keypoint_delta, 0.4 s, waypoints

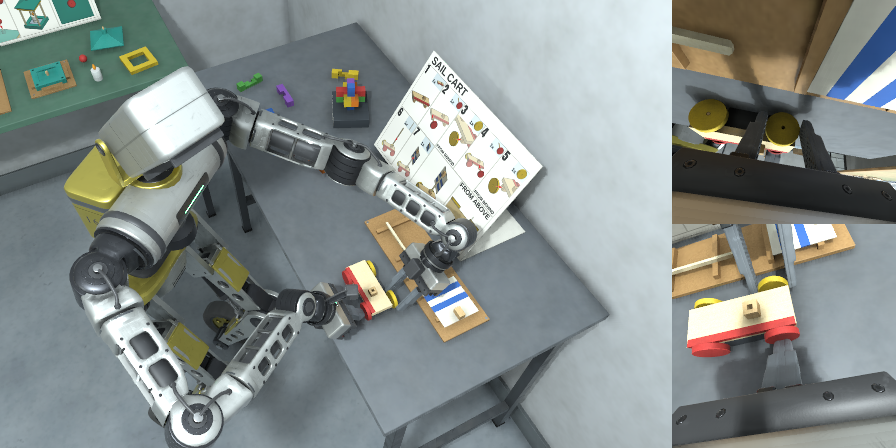R 52 1163 599, 60 74 30, 44 0 -90, 0. L 141 1161 642, -56 79 -26, 42 0 -91, 41. Base. Camera 1186, 0 81 59, 100 0 0

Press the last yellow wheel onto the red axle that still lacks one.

R502500501498500504502500496 L492500497496500508504500490 B500500500
